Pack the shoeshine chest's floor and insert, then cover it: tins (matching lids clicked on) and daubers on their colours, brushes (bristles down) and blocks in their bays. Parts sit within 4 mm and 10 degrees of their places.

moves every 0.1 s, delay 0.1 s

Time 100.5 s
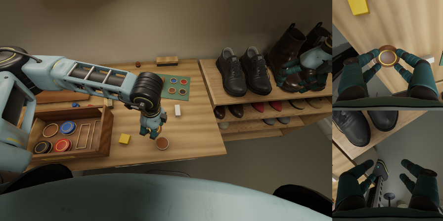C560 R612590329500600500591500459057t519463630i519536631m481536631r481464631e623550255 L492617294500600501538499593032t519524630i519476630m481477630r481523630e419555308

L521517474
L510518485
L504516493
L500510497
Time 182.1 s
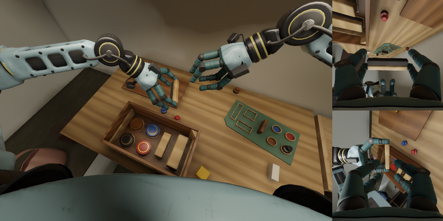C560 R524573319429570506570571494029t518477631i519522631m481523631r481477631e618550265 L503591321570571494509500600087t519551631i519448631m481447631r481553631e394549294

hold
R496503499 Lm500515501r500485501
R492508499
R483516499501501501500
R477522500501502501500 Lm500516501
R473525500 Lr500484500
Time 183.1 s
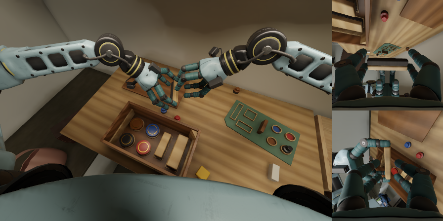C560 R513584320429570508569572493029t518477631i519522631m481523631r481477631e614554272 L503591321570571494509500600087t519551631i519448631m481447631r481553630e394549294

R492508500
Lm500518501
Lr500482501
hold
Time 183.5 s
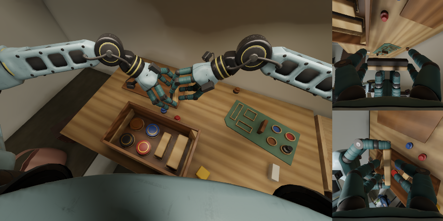C560 R509587320429570508569572494029t518477631i519522631m481523631r481477631e612555274 L503591321570571494509500600087t519551631i519448631m481447631r481553630e394549294

Lr500482502
Lm500519501
Lm500519500r500481502
hold
Lm500519500
Lr500480501
Lm500519501
Lr500479501
R499500499t500506500i500496501m500495500r500505500 Lm500520501
hold
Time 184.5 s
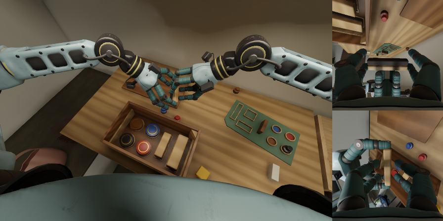C560 R509587320429570508569572494028t518478631i519522631m481522631r481478631e612555274 L503591321570571494509500600087t519551631i519448631m481448631r481553631e394549294

Rt500506500i500496500m500495500 Lr500478501
Rt500506500i500495500m500495500r500505500
Rt500506500i500494500m500495500r500504500
Rt500506500m500495500r500504500 Lr500477501
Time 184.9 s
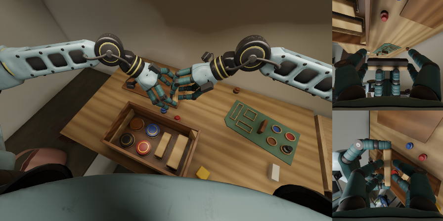C560 R509587320429570508569572494014t518486632i519516631m481516631r481484631e612555274 L503591321570571494509500600087t519551631i519448631m481448631r481553631e394549294

R500500499t500501499i500495500m500499500r500505500 Lm500521501
Rt500500499i500500499
Rt500505498i500495498m500495498r500503499 Lr500477500
Rt500510497i500489496m500489496r500508496 Lm500522502
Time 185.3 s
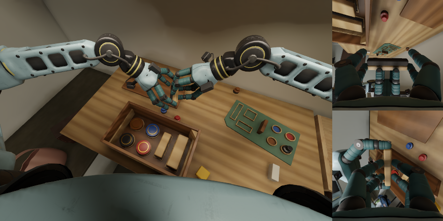C560 R509587320429570508569572494013t518486631i519515631m481516631r481486631e612555274 L503591321570571494509500600087t519551631i519448631m481447631r481553631e394549294

Rt500513495i500483493m500483493r500514493 Lr500476500
Rt500513495i500482493m500482493r500515493
hold
Lm500523501r500476500
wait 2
L499499499t500509500i500492500m500514503r500485503
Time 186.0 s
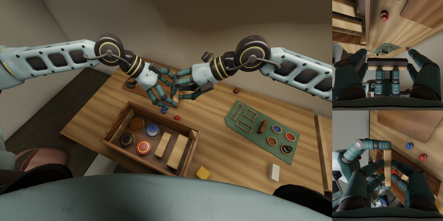C560 R509588320429570508569572494011t518487631i519514631m481514631r481487630e612555274 L503591321570571494509500600087t519551631i519448631m481447631r481553631e394549294

Lm500513504r500486504
Li500493500m500512504r500487504
L499499499m500511503r500488503
Lm500509502r500490502
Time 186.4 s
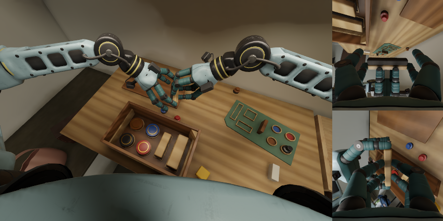C560 R509588320429570508570572494011t518488631i519514631m481514631r481487630e612555274 L503591321570571494509500600104t519560631i519440631m481446633r481553633e394549293

L499499499m500508502r500491502
L497496499m500507501r500492501
L492492499m500506501r500494501
L484484500m500505500r500495501
L477476500m500503500r500496500
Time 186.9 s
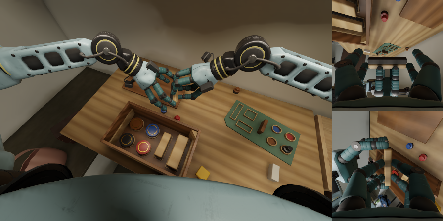C560 R509587320429570508569572494011t518488631i519514631m481514631r481487630e612555274 L501590321570571494509500600104t519560631i519440631m481446634r481554633e393549293

L472471501m500500499r500499500
R500500499 L471471501m500493498r500508498
R505501499500501499500 L475480503500500501500m500491498r500510498
R512504500499502498500 L479490506500500503500r500508498
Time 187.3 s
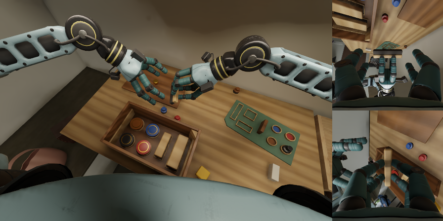C560 R510588320429570508570572493011t518488631i519514631m481514631r481487630e613555274 L491579322570571494509499600104t519560631i519440631m481444632r481556633e387547286

R525508501497503496500 L476500511500500508500
R537513503495504493500 L469505516501500512500r500502499
R548516504493506489500 L459507521501500516500
R554518504491508485500e511490484 L451508525502500518500
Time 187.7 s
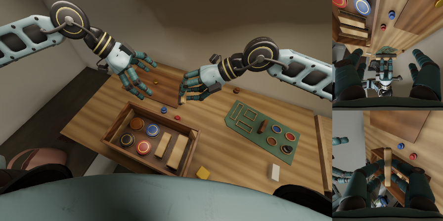C560 R521592321434575508574566486011t518488631i519514631m481514631r481487630e616555269 L480581327561579495509500600104t519560631i519440631m481440632r481560631e386546284

R558520504490510482500e510490485 L446508527501500519500
R559520504490512480500 L445509528502500520500
R560521505490514479500 L445509528502500521500e503492503
R560520505491515478500 L445509528502500521500
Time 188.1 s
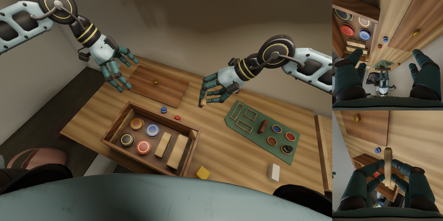C560 R541599323453588506583546469011t518488631i519514631m481514631r481487630e619552263 L461584337542591496509500600104t519560631i519440631m481440632r481560631e386544284

R560521505491515478500 L445509527502500521500
R559521505492515478500 L445510527502500521500
R559522505494514479500 L447509526502500520500
R558522505495514480500 L451509525502500519500
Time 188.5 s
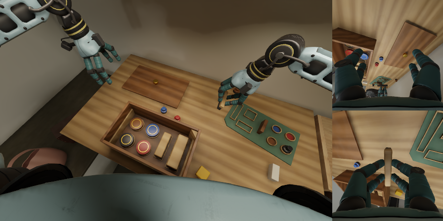C560 R560606324474597503585524452011t518488631i519514631m481514631r481487630e620552262 L444587346523597498509500600104t519560631i519440631m481440632r481560631e387543285

R554523504496512482500 L458507521502500517500
R547523503497510485500 L466506517501500514500
R537523502499507488500 L476504512501500510500
R528522501499505492500 L484503507501500507500
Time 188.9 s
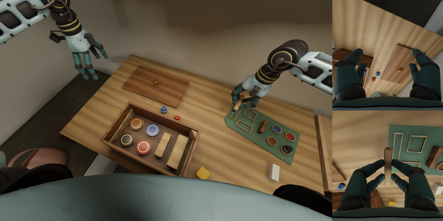C560 R580615326495600500579504439011t518488631i519514631m481514631r481487630e621553259 L429590354504600499509501600104t519560631i519440631m481440632r481560631e389542288

R517524501500504495500 L492501504
R509524500500502497500
R502521499
R500515499
